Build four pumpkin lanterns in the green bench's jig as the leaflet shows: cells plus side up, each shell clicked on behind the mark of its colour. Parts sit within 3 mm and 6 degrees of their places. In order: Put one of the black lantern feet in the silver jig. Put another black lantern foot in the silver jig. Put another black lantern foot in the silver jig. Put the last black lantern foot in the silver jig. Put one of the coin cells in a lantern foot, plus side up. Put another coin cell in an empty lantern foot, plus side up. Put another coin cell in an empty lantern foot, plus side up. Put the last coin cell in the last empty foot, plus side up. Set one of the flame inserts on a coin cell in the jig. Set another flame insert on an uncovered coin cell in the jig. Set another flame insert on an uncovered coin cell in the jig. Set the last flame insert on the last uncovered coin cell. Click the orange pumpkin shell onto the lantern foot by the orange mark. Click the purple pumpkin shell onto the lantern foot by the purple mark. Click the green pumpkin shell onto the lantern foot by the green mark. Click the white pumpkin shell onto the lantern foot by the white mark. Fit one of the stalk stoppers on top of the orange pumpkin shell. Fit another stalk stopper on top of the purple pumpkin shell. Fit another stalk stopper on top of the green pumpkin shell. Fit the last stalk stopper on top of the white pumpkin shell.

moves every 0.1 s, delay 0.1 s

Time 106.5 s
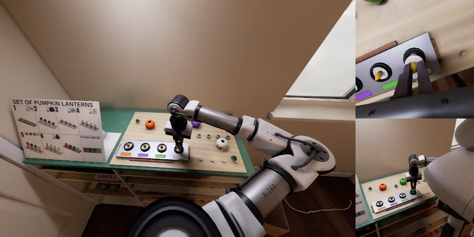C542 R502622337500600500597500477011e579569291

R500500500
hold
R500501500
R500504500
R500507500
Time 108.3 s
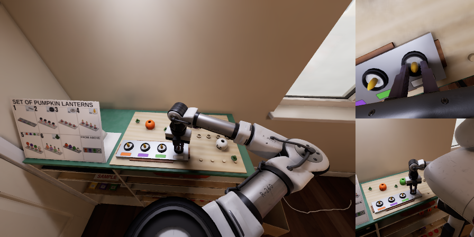C542 R502629336501600500597500477022e579572292

R498490502
R496481504500500500540
R490477510500500500540
R483478516500500500539
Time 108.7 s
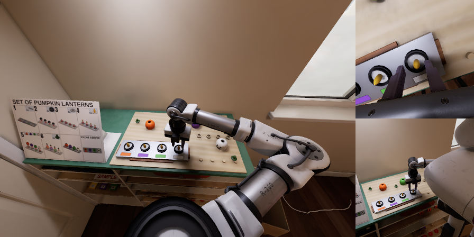C542 R501624337500600500597500477044e578570292

R475483524
R470488530
R465493535
R463497537
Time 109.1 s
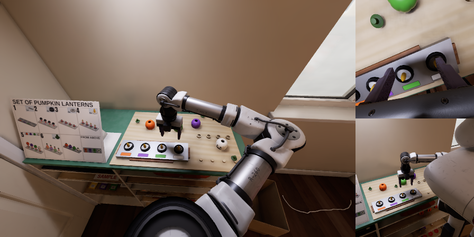C542 R490618348500600500597500477075e570566304

R461500538
R461501538
R461501538
R462502538
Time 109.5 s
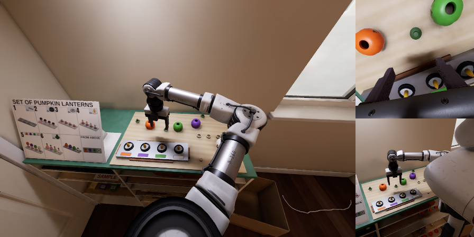C542 R474618363500600499597499477075e554564319

R464504536
R467507533
R476510524
R486512515
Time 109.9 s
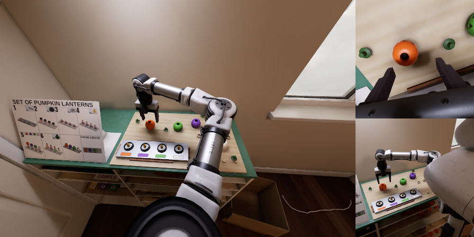C542 R459620377500600499597499477075e536565329

R494508507
hold
hold
R501500500501500500500
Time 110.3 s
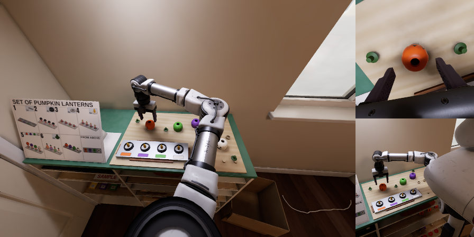C542 R456622379500600499597500477075e532567331

hold
hold
R500504501
R501508503
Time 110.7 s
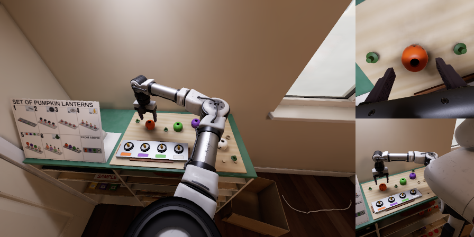C542 R457622379500600500597500477075e532567331

R501513503
R501516503
R500517501
R500516501
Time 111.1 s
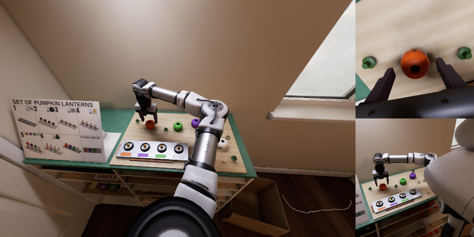C542 R457628381500600500597500477075e532569332

R500513500
R500510500
R500506500
R500504500
